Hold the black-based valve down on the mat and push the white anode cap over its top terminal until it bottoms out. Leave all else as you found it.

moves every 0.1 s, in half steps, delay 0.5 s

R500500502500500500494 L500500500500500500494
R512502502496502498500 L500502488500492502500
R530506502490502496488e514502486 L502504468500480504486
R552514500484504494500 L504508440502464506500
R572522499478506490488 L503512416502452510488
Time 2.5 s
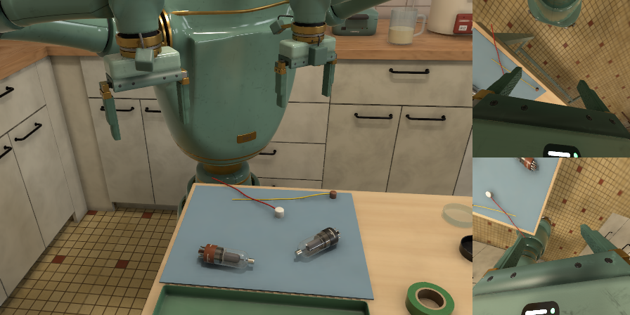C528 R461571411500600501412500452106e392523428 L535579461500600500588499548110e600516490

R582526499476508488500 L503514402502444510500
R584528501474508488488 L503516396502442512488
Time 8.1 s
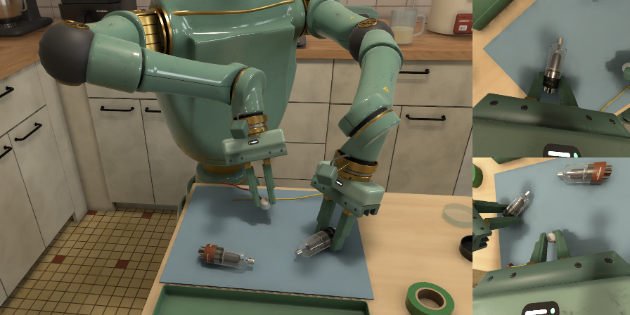C528 R509607404518592464402519500017e431536406 L537616389477596486446500584029e568548465

R508502456546530480500
R508506458546528482500
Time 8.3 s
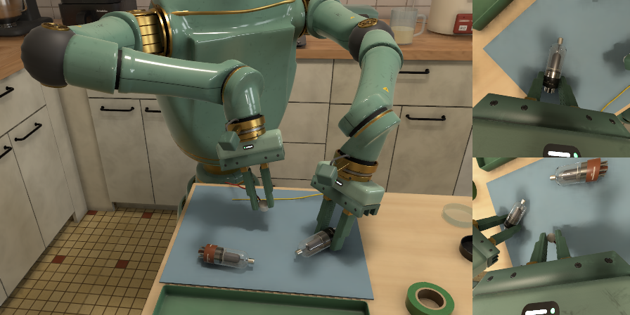C528 R509606400521595478404524514017e426537407 L536616389477596486446500584029e568548465

R512508460546528482500
R514510460548530482500
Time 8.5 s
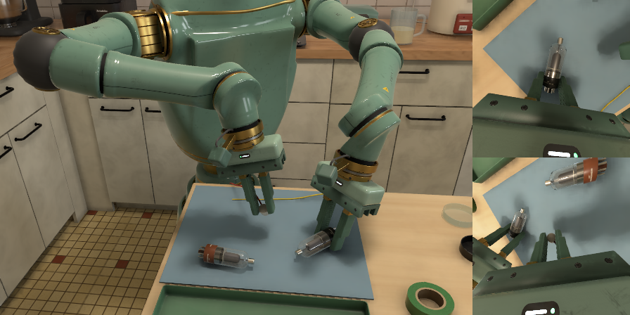C528 R509605394527596495409527532017e424539407 L537616389477596486446500584029e568548465

R516514464546530482500
R516520466544528482500e528556500
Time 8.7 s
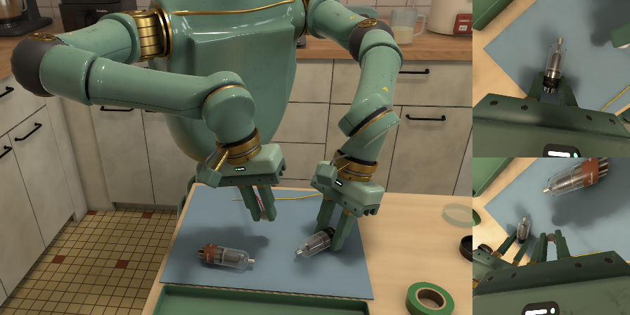C528 R510606389534594508415526547017e424542407 L536616389477596486446500584029e568548465

R516522474540526484500e528566502
R514524482536522486500e526564506
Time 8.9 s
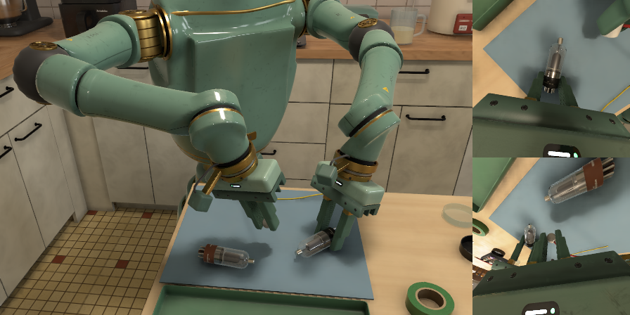C528 R510606386539591517420523556017e425546407 L536616389477596486446500584029e568548465

R512522492526518490500e518550506
R510518500516512492500e512534506
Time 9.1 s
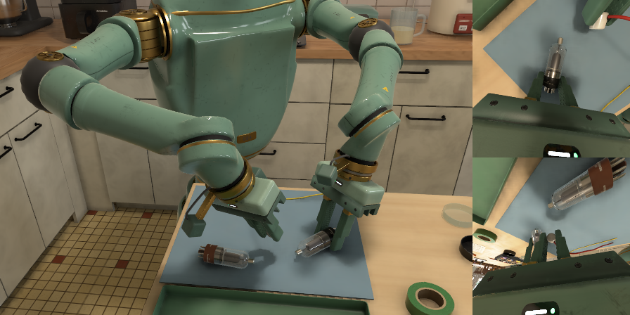C528 R512608381547584528429517568017e428550406 L537616389477596486446500584029e568548465

R504510502508506496500e504518504
hold
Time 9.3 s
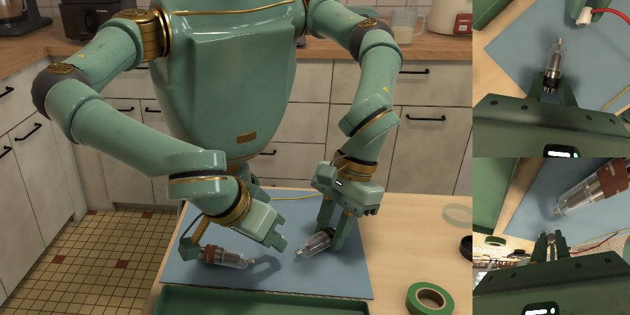C528 R514610377557574537438508578017e432557406 L536616389477596486446500584029e568548465

hold
hold
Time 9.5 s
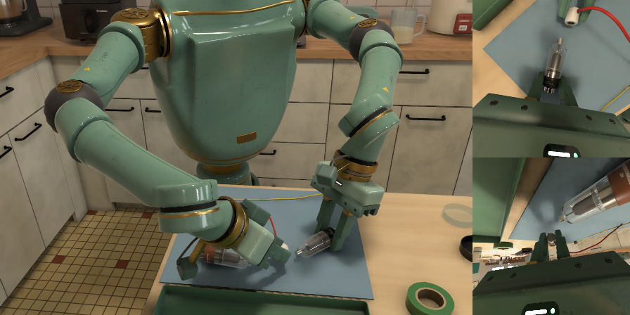C528 R515612376561569540443503582017e434562407 L536616389477596486446500584029e568548465

R500498502
hold
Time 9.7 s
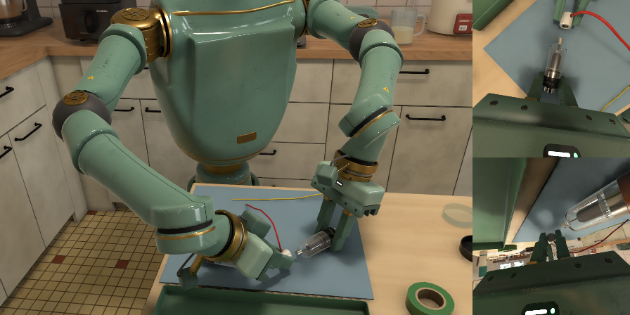C528 R516614376564565541446500584017e435564407 L536616389477596486446500584029e568548465

R504500502
R508504506
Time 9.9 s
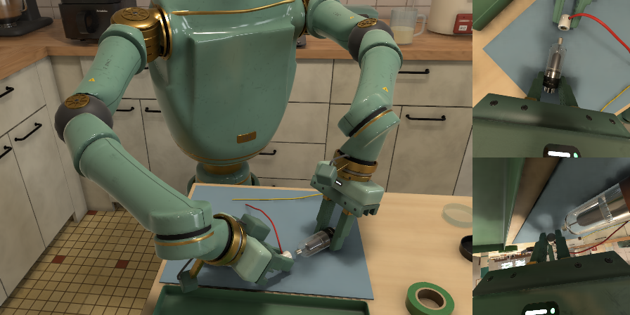C528 R516615376564565541446500584017e434565407 L536616389477596486446500584029e568548465

R510504508500502502500
R508502508e502510502
R506498504e502512504
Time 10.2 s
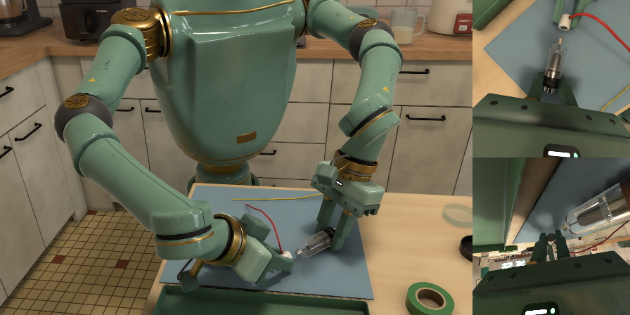C528 R516614376564565541446500584017e435565407 L537616389477596486446500584029e568548465

hold
hold
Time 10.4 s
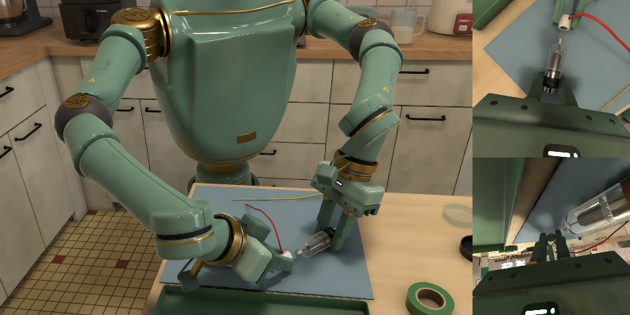C528 R517615377564565541446500584017e435565407 L537616389477596486446500584029e568548465

hold
R502500504
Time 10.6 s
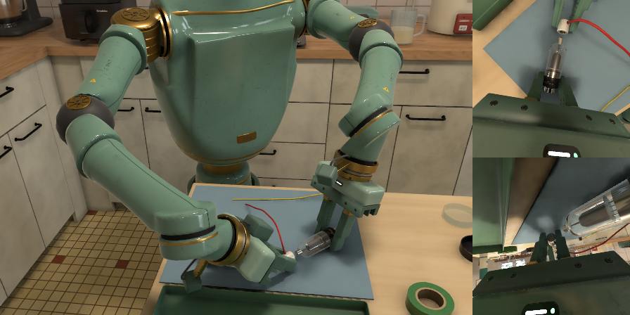C528 R518615377564565540447500585017e435565408 L537616389477596486446500584029e568548465

R504500504500498498500
R504500504e504510502
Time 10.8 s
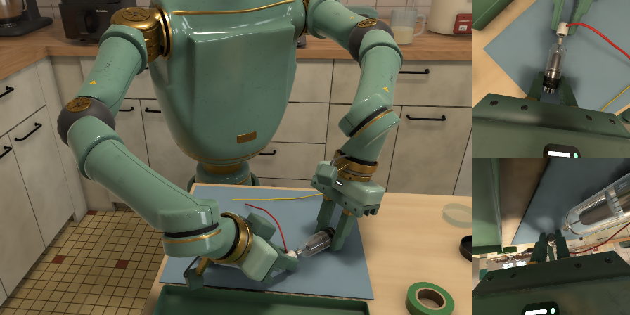C528 R518615377564565540447500585017e435567408 L536616389477596486446500584029e568548465

R504498504e502512504
R506498506e500512504
R506498506e502510502
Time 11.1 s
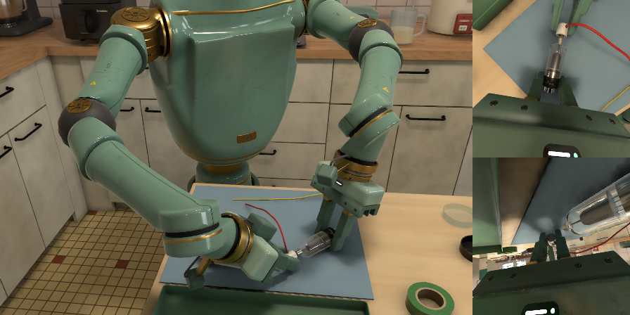C528 R518615377564565540447500585017e435567408 L536616389477596486446500584029e568548465

R508498508500500500500e502510502 L496500500
R508498508e504508504
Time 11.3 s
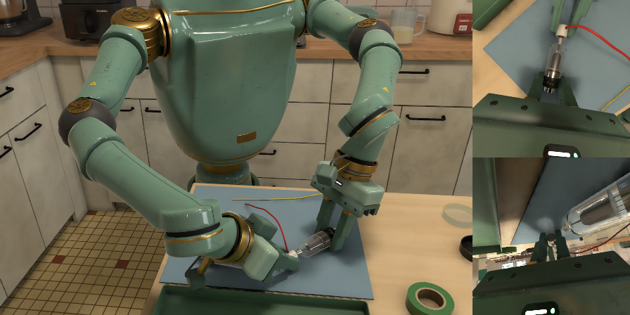C528 R519615378564565541446500584017e436567408 L536616389477596486446500584029e568548465

R510498510e504506502 L490500498
R512498512 L488500496
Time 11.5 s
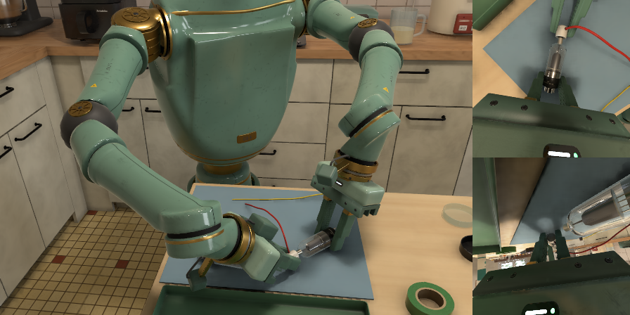C528 R519615378564565541446500584017e436569408 L537616389477596486446500584029e568548465

R516498512 L486500494
R518496514 L484498494
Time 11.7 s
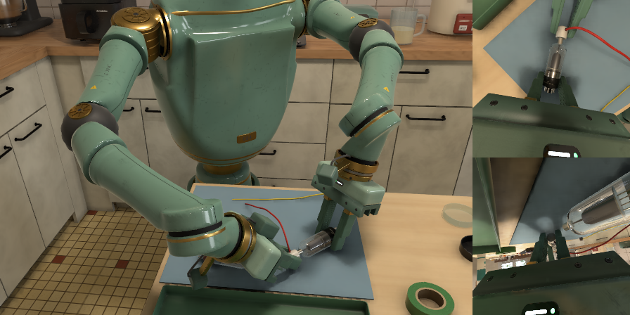C528 R519615378564566540446500584017e436569409 L537616389477596486447500585029e568548465

R518496516 L484500494
R518498516 L482500494
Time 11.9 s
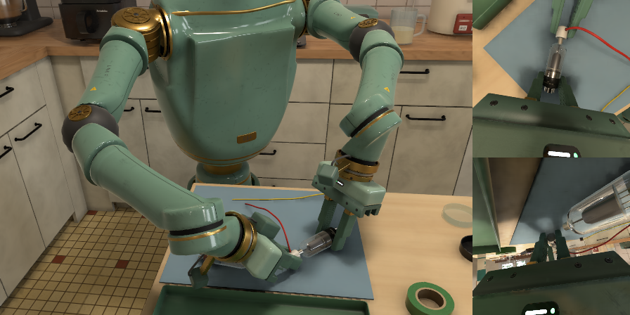C528 R519615378564566540447500585017e436570409 L537616389477596486447500585029e568548465

R518498516
R520496518 L480498494498498502500
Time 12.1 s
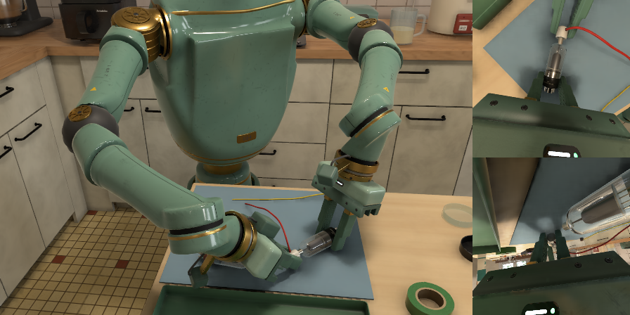C528 R519615378564566540447500585017e436570409 L537616389477596486447500585029e567549465

hold
hold
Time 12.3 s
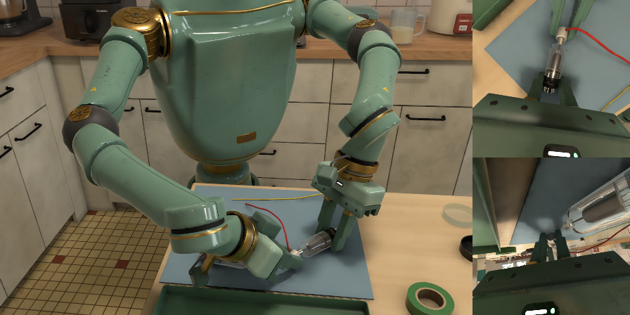C528 R520615378564566540447500585017e436570409 L537616389478596486447500585029e566549465

hold
hold
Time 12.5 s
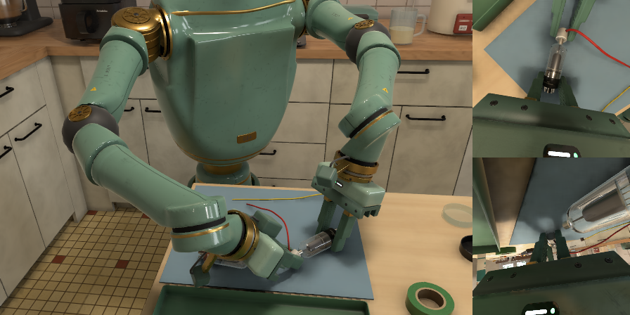C528 R520615378564566539447500585017e436570409 L537616388478597487447500585029e566549465

hold
hold
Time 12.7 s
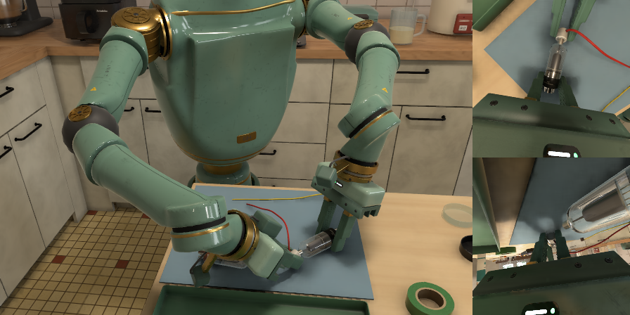C528 R520615379563567539447500585017e436570409 L537616388478597487447500585029e565549465

hold
hold
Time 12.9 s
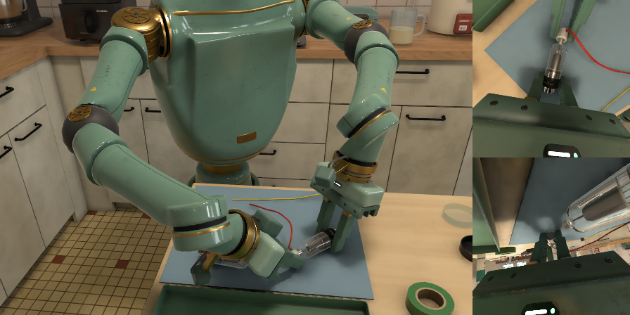C528 R520615379563567539447500585017e436570409 L537616388479597487447500585029e565549465

R512496512 L486500498
R506496508 L492500502
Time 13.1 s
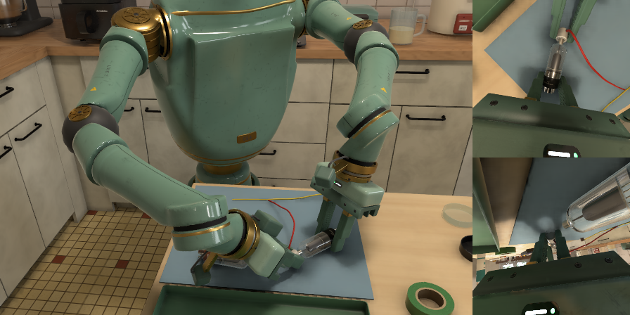C528 R520615379563567539447500585017e436570409 L537616388479597487447500585029e565549465

R504498506 L496500504
R502498504
L498498502
hold
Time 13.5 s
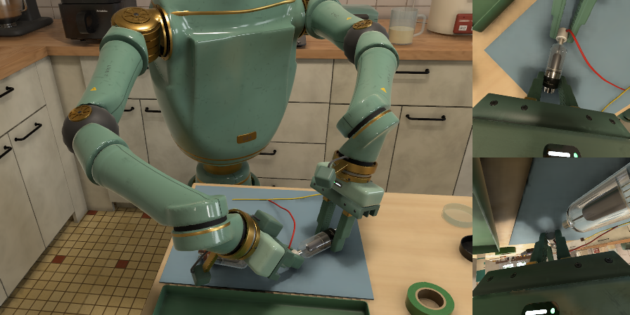C528 R520615379563567539447500585017e436570409 L536616388478597487447500585029e566549465

hold
R502498500500500500509
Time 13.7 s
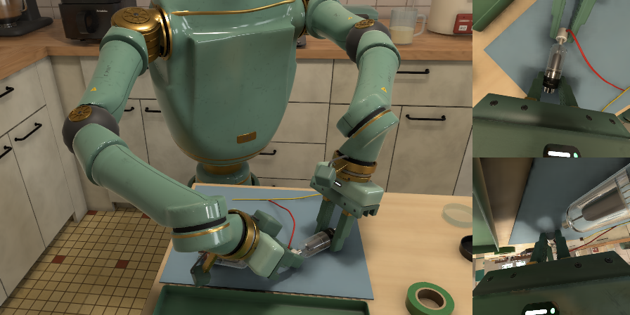C528 R520615379564566540446500584017e436570409 L537616389478596486446500584029e567549465

hold
hold
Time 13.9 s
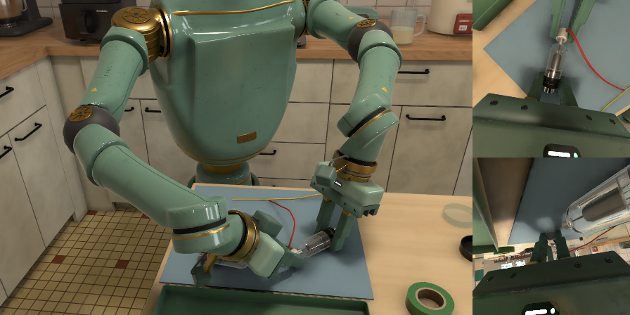C528 R520615379564565541446500584017e436570409 L536616389477596486446500584029e567549465

R500496502
hold
R500494502
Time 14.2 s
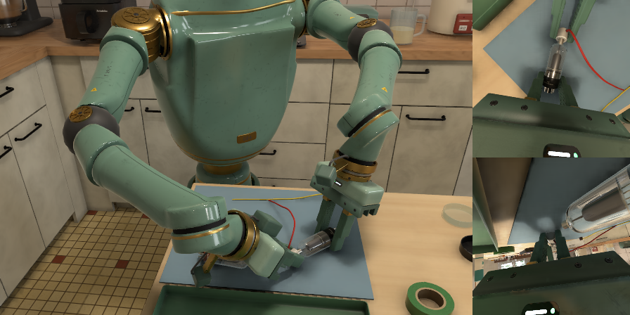C528 R520615379564565541446500584017e436570409 L537616389477596486446500584029e568549465

hold
hold
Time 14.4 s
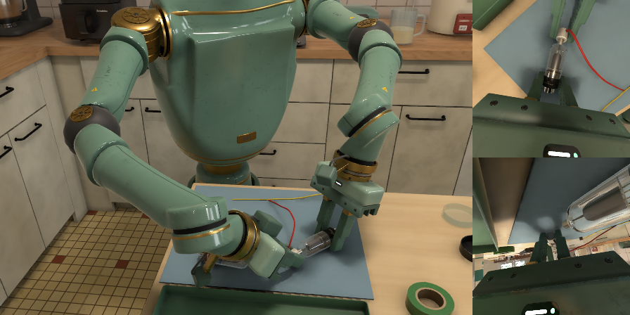C528 R520615379564565541446500584017e437570409 L537616389477596486446500584029e568549465

hold
R502496500500500498509
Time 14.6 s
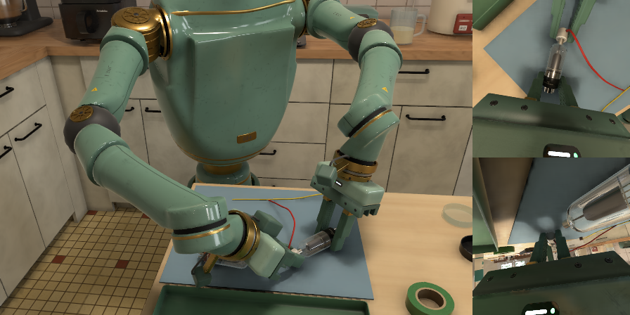C528 R520615379564566541446500584017e436570409 L536616389477596485446500584029e568549465

hold
R500496502
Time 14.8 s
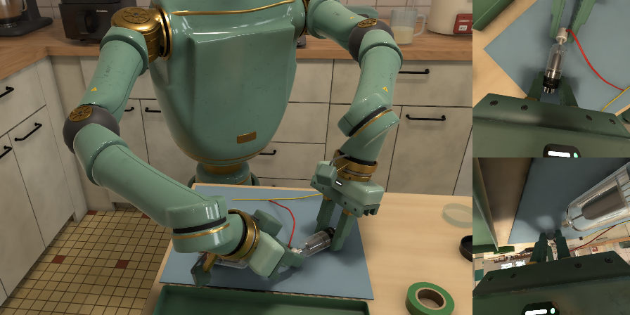C528 R520615379564566541446500584017e436570409 L536616389477596485446500584029e568548465

R500496502
hold
hold
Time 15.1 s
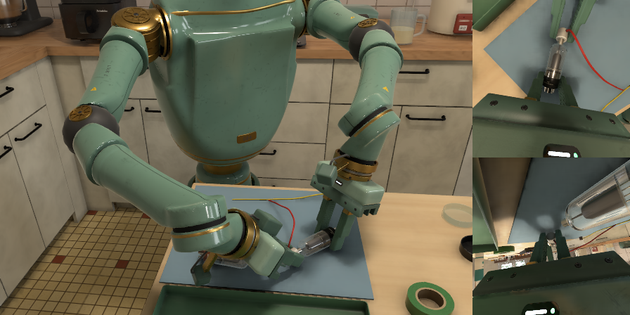C528 R520615379564565541446500584018e436570409 L536616389477596485446500584029e568548465

hold
R500498502494500498490
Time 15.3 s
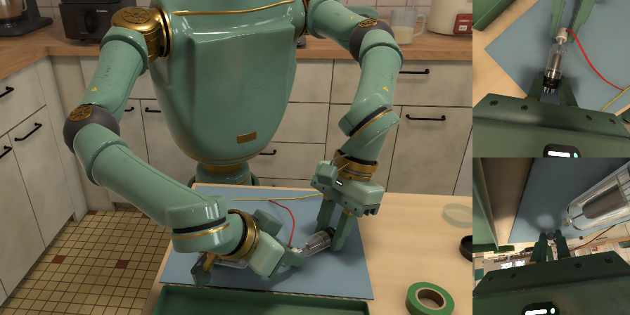C528 R520614379564565541446500584018e436570409 L536616389476596485446500584029e568548465

R500500502486500498500
R500502500474500498500
R500502500466502498500
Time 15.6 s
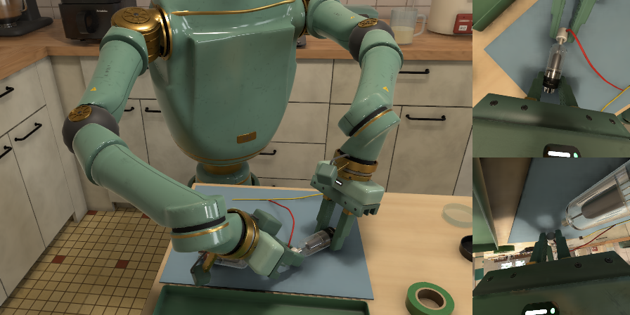C528 R520614379564565541446500584018e436570409 L536616389476596485446500584029e568548465

R500500500462504500500
R500498502462504502500
R500498502468504506500
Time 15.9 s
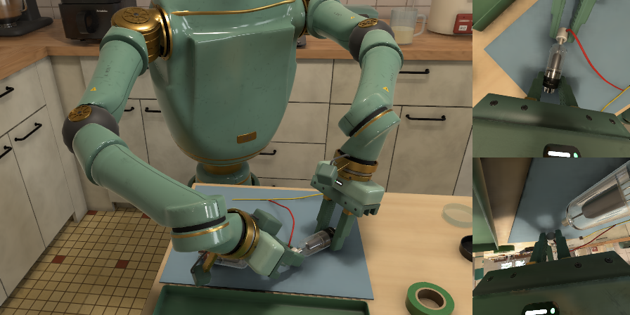C528 R520615379564567538446504584017e434570409 L536616389477596485446500584029e568548465

R500498502478504506500
R502498502488504506500
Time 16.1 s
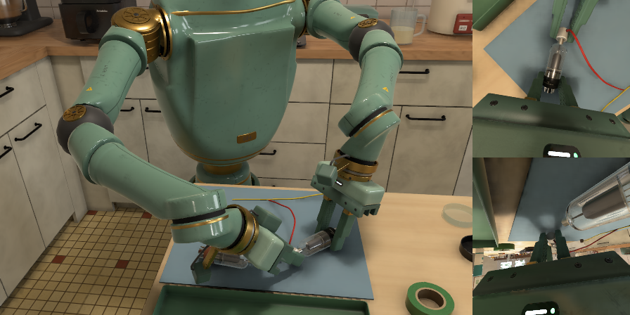C528 R520615379565570532446512583017e430570409 L537616389477596486446500584029e568549465

R502500502494502504500
hold
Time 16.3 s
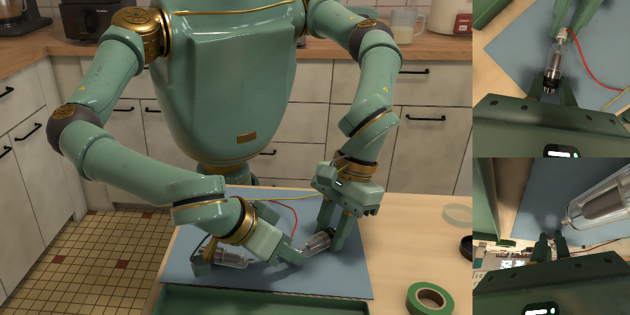C528 R520615379565574520447523582017e426569410 L537616389477596486446500584029e568549465

hold
R502500504500500500500
